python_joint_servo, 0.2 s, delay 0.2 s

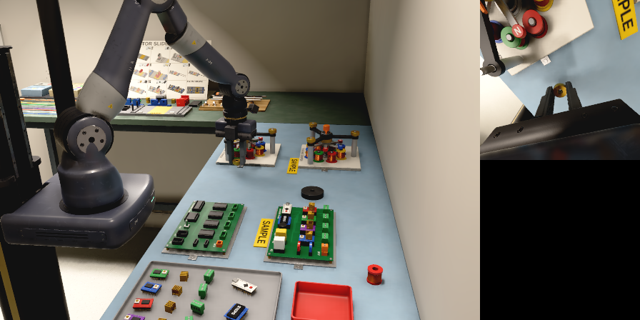R joints -42 38 95 0 46 -33, 376 285 46, 0 0 -100, 97 -26 0, 25. Torso joints 512. Base. Camera 570 -952 540, -14 92 -37, 99 14 -3
arm.servo_j([-0.735, 0.663, 1.665, -0.005, 0.809, -0.575])
arm.gripper.move(0.025)
torso.move(0.512)
base.move(0.000, 0.000, 0.000)

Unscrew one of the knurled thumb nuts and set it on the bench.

arm.servo_j([-0.729, 0.718, 1.679, 0.000, 0.737, -0.118])
arm.gripper.move(0.000)
